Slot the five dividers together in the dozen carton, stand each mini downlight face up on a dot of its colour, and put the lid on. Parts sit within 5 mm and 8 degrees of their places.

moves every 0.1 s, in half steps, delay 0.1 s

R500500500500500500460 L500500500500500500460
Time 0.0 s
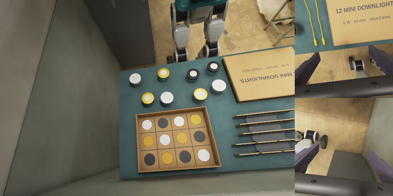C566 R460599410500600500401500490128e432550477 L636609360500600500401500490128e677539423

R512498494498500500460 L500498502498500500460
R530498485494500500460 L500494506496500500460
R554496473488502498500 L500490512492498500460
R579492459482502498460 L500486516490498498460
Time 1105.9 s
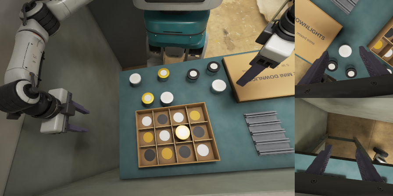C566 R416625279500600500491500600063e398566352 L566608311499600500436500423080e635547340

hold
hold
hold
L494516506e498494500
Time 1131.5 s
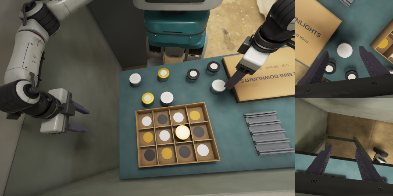C566 R416625279500600500491500600063e398566352 L562619314499600500436499423080e634549337

L520444486
L512464490
L506482494
hold
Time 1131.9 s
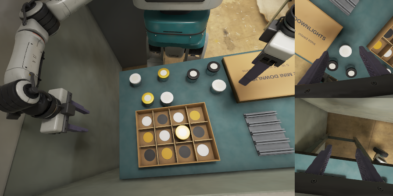C566 R416625279500600500491500600063e398566352 L566606311499600500436500423080e635546340

hold
hold
L494516506
L486534512
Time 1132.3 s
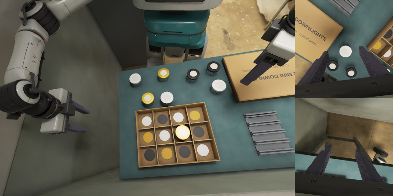C566 R416625279500600500491500600063e398566352 L566606310500600500436500423080e635546340

L478554518
L470570523
L464586529e482502472
L464592529
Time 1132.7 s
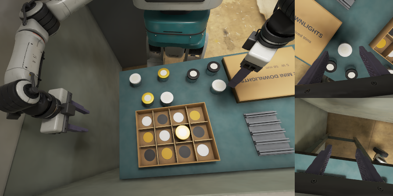C566 R416625279500600500491500600063e398566352 L561619315500600500436500423080e633547337

L472584524
L480574518
L488556510
L494540506
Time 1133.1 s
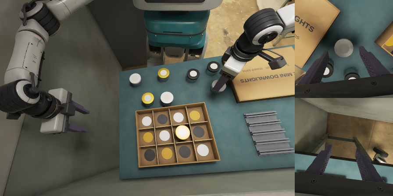C566 R416625279500600500491500600063e398566351 L555637320500600500436500423080e628549329

L496520500
L500506500
hold
hold
